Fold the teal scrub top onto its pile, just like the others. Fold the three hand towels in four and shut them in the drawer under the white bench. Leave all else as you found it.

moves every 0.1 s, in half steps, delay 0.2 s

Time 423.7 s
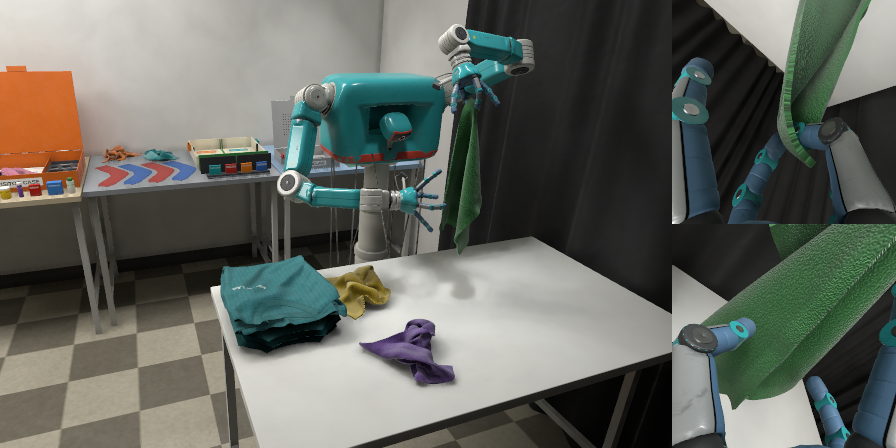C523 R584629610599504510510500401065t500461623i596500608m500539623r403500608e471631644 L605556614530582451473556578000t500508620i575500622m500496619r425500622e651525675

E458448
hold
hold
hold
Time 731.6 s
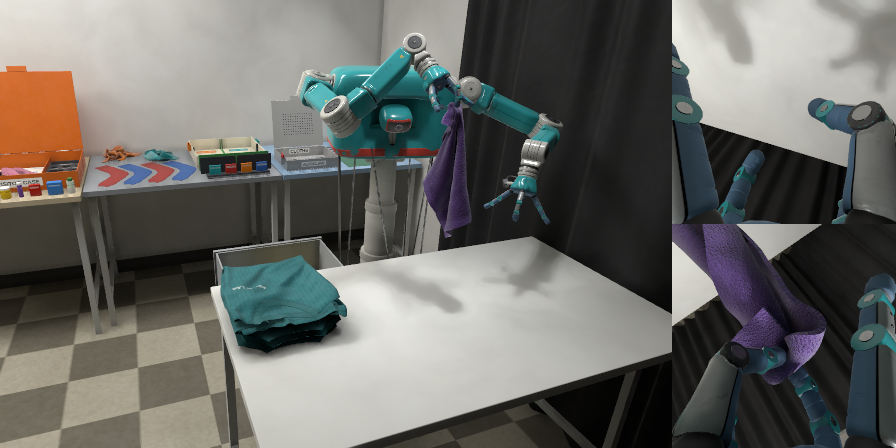C523 R584554598549567444544426450004t500493619i582500619m500510620r425500622e507565611 L646639609468586461529548583056t500535623i594500611m500465623r407500612e692588695

L487502492497488532500
L487502494497490532500
L489502494497490532500
L488500496501490533500
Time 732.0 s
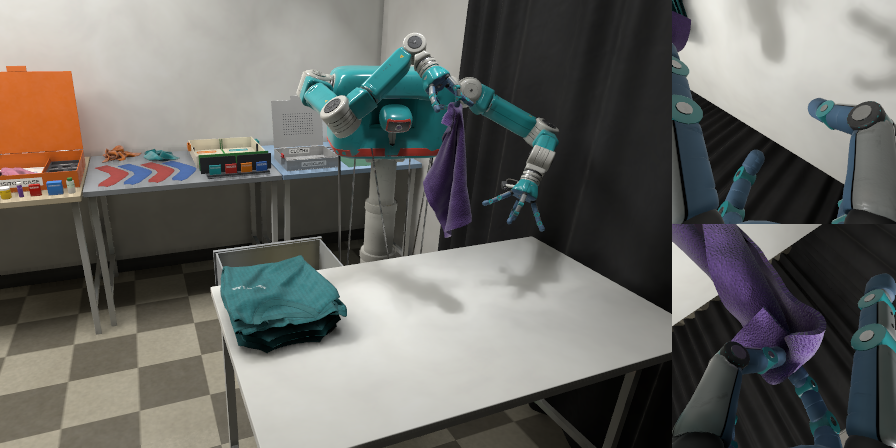C523 R584554598549567444544426450004t500493619i583500619m500510620r425500622e507565611 L643640607454577457512554583056t500535623i594500611m500465623r407500612e691593698

L488498496505494533500
L488498498507496531500
L490498499509498532500
L490498501511498532500
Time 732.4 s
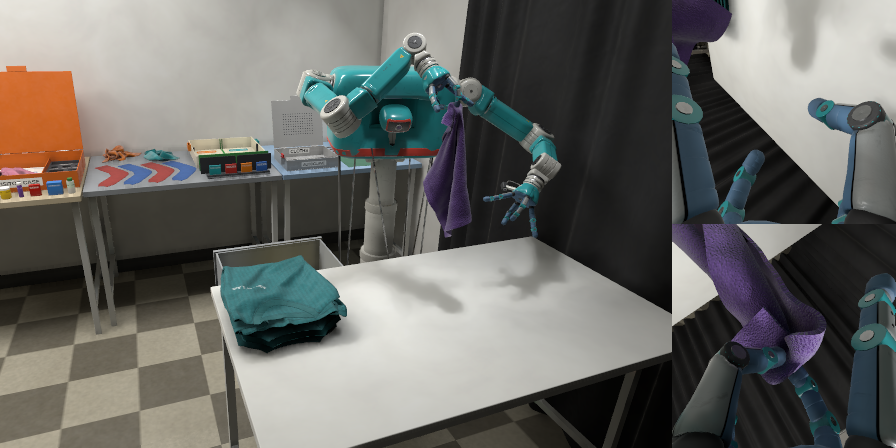C523 R584554598549567444544426450004t500493619i583500619m500510620r425500622e507565611 L640640605437564456493551585056t500535623i594500611m500465623r407500612e688599700

L488498502511500532500
L488498502509500532500
L488498502511498532500
L489498504511498532500
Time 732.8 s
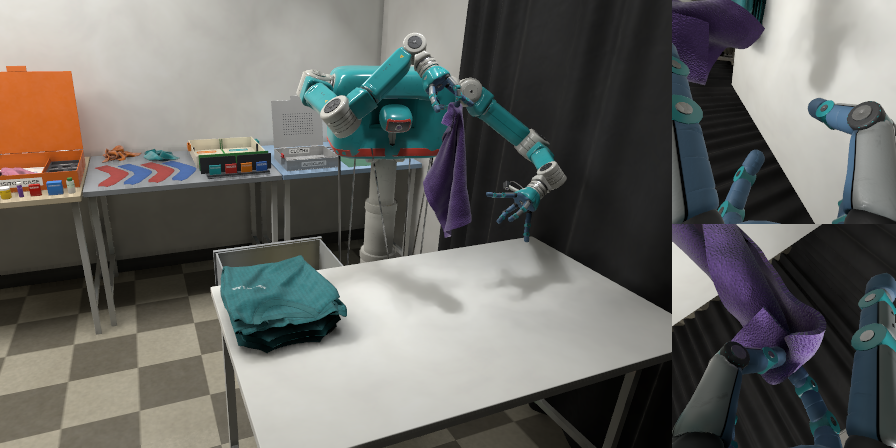C523 R585554599549567444544426450004t500493619i583500619m500510620r425500622e507565611 L638640605425552460482543589056t500535623i594500611m500465623r407500612e684604699

L489496506511500532500
L489498508511500532500
L489496508509498532500
L489496508509498532500
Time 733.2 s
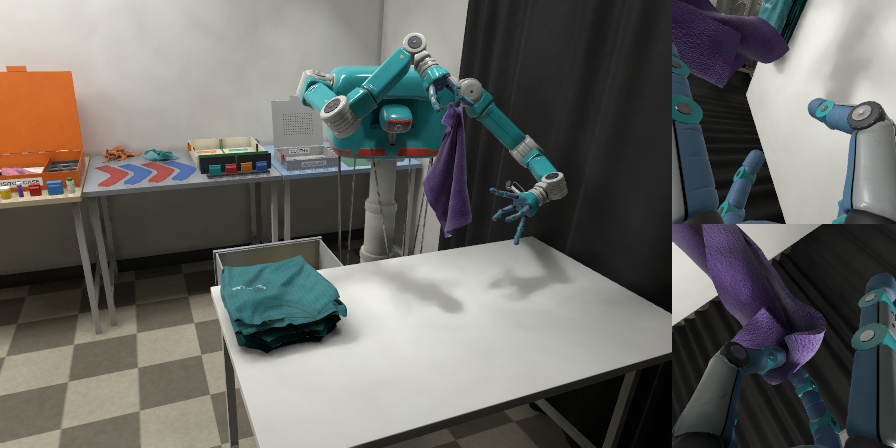C523 R585554599549567444544426450004t500493619i583500619m500510620r425500622e507565611 L635639606414536463473529592056t500535623i594500611m500465623r407500612e680609698

L488496510511500532500
L488496512511500532500
L488494512512498530500
L490494513510498528500
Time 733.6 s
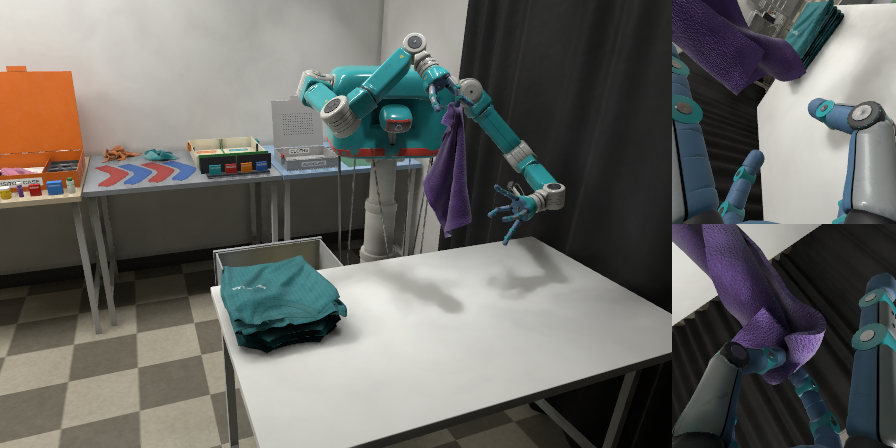C523 R585554598549567444544426450004t500493619i583500619m500510620r425500622e507565611 L632639608408517465467515593056t500535623i594500611m500465623r407500612e675614698

L492494513508498525500
L494496511505500519500
L497496508504500513500
L497496504
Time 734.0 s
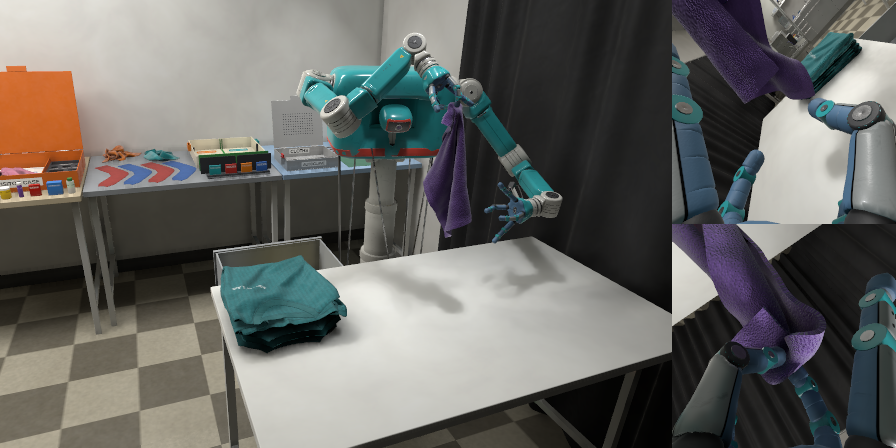C523 R584554599549567444544426450004t500493619i583500619m500510620r425500622e507565611 L631638611407502464464502593056t500535623i594500611m500465623r407500612e671618700

hold
L500498502500500500500
hold
hold
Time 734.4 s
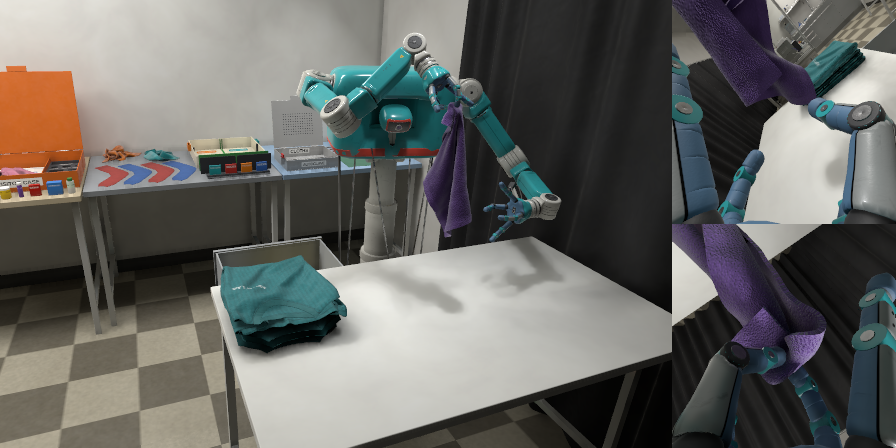C523 R584554599549567444544426450004t500493619i583500619m500510620r425500622e507565611 L630638611407500464464500593056t500535623i594500611m500465623r407500612e671618700

R500496502502504498500
R499496504505506497500e496492497
R499498504505510493500e489480494
R500498502507514491500e489478494
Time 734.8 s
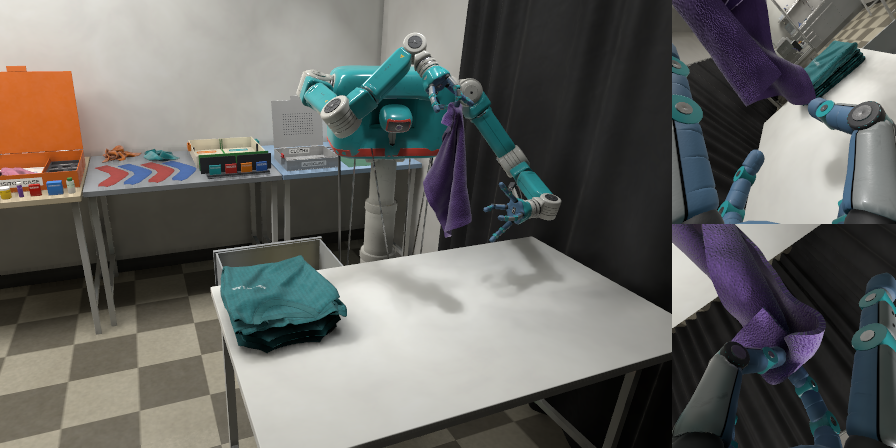C523 R585554599548567444541426447004t500493619i583500619m500510620r425500622e507565611 L630638611407500464464500593056t500535623i594500611m500465623r407500612e671619700

R500496502509518491500e496478497
R501498504512520490500e498478498
R501498504512520490500e496476497
R500498502512520490500e496474497
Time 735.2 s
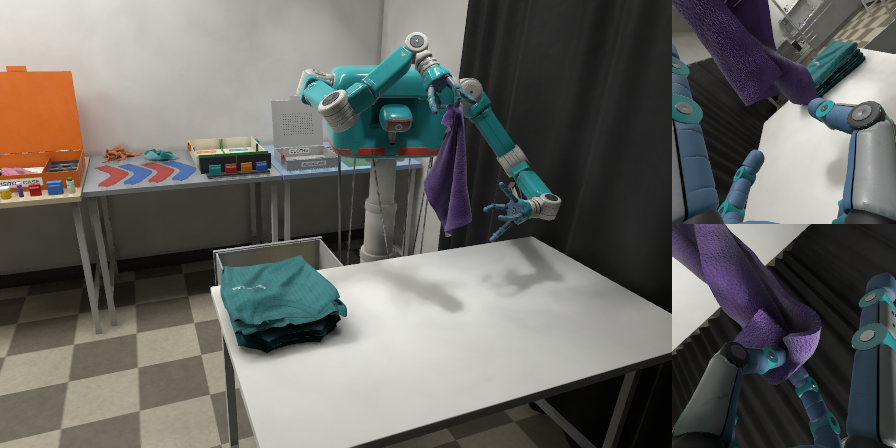C523 R585555599545568442528428437004t500493619i583500619m500510620r425500622e505560610 L630638611407500464464500593056t500535623i594500611m500465623r407500612e671618700

R500494502512522488500e494470497
R502498502512522488500e494474497
R502496502512520488500e494474499 L500496502
R501498504512520490500e496474499
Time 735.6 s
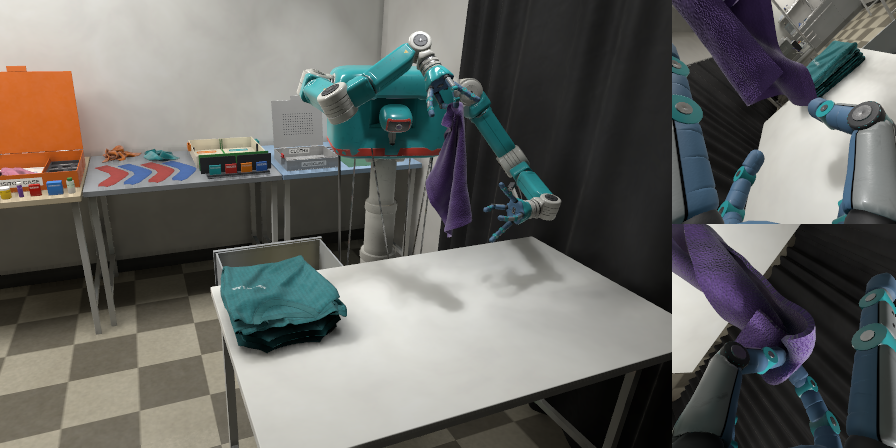C523 R585554599542569441513431429004t500493619i583500619m500510620r425500622e504554610 L630638611407500464464500593056t500535623i594500611m500465623r407500612e671618700

R500496502512522490500m500474480e496476499
R501496504512522488500e502472502
R502496502512522488500e500474502
R502498502512520490500t500516489e498474502
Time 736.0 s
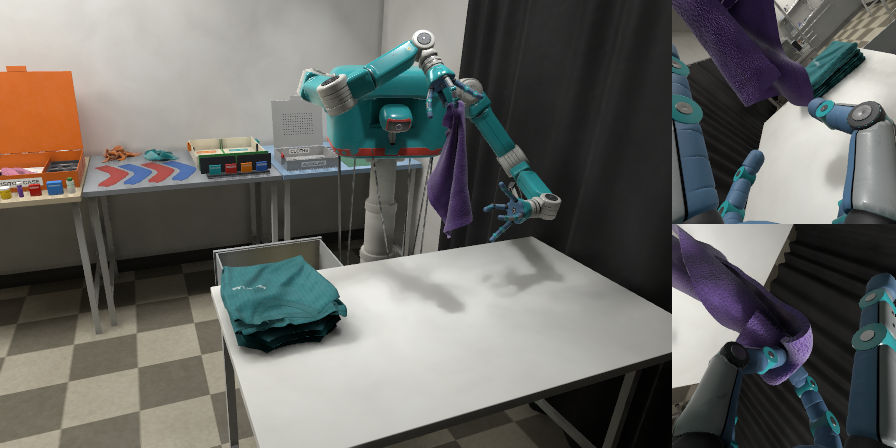C523 R585554599539571441496438422004t500493619i583500619m500510620r425500622e504548610 L630638611407500464464500593056t500535623i594500611m500465623r407500612e671618700

R500496502512520490500e496474501
R500496502512522488500
R502496502512522488500e502488502
R504498503510520487500e498482502
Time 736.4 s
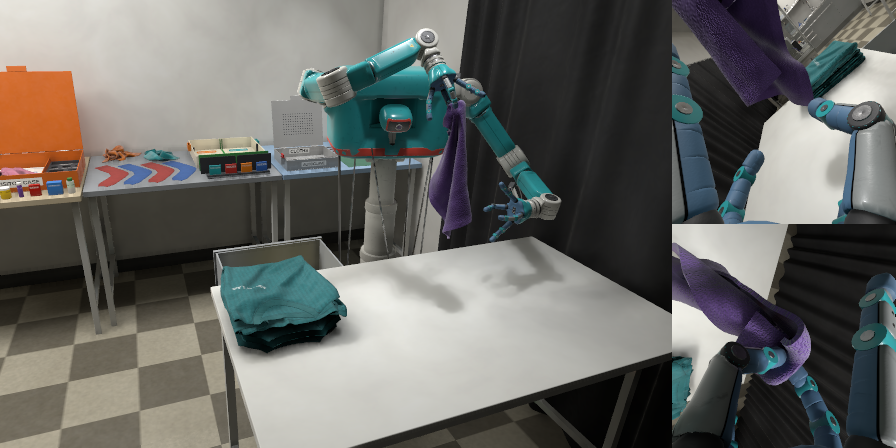C523 R585554599536573442478446419003t500493619i583500619m500510620r425500622e504544610 L630638611407500464464500593056t500535623i594500611m500465623r407500612e671618700

R502496502510520487500m500474480
R499496504510522487500
R500498502510522487500e502492502
R502498500510522487500e499478504
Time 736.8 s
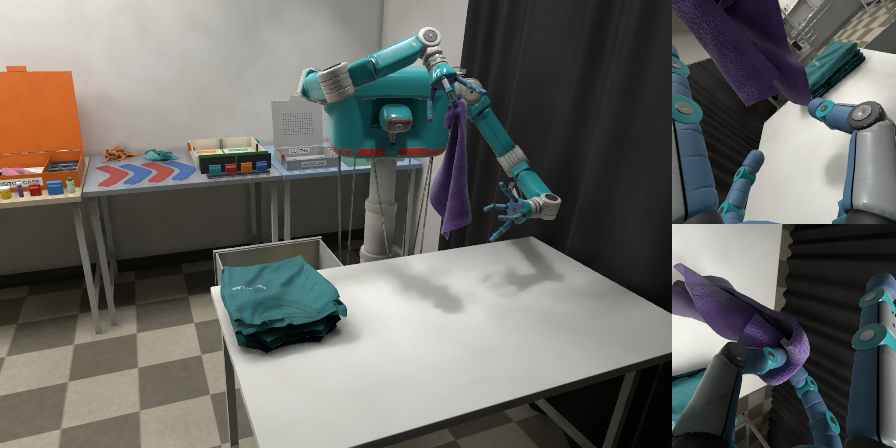C523 R586554599533574442461455420003t500493619i583500619m500510620r425500622e505542611 L630638611407500464464500593056t500535623i594500611m500465623r407500612e671618700

R502496500510522487500
R502496502510520487500
R502496502510520487500
R502496500510522487500
